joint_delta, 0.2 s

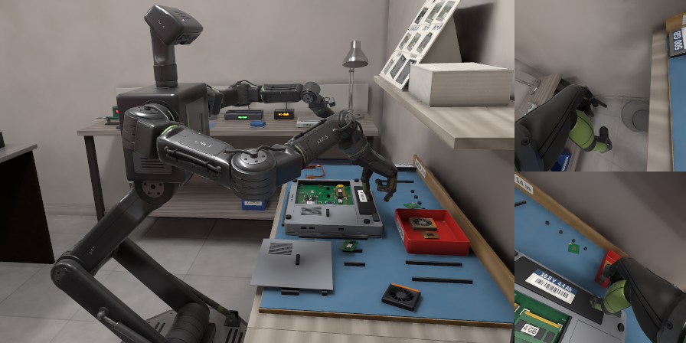R joints 76 27 -71 86 48 -77 56, 609 -87 78, 0 6 -100, 100 2 0, 15, tips 15 25 125, 15 67 125, 6 44 74, -10 40 66, -22 39 60. L joints 75 79 -72 96 55 -74 61, 496 518 84, 0 0 -100, -76 -65 0, 27, tips 16 -17 107, 17 -76 108, 6 -43 74, -10 -40 66, -21 -39 59. Torso joints 323. Base. Camera 475 -1140 485, -17 94 -31, 99 16 -3

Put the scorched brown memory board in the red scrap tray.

R491464498548479462566491t501505498i501494499m500500499r500500500l501500499 Lt500500500i500500500m500500500r500500500l500500499 B500500500
